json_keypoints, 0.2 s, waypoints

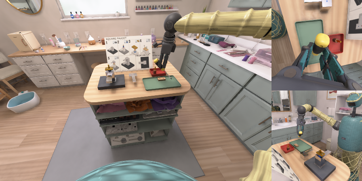R 741 -233 168, 16 3 -99, 94 -32 14, 31. Base. Camera 132 -35 463, 76 -2 -65, -4 -100 -2
{"arm": {"points": [722.6, -237.2, 286.3, 717.3, -225.2, 164.3, 765.3, -241.3, 171.3]}, "base": [0.0, 0.0, 0.000]}

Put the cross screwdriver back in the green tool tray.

{"arm": {"points": [719.7, -214.8, 275.6, 714.1, -223.4, 154.3, 753.9, -232.8, 160.1]}, "base": [-0.1, 0.0, 0.000]}
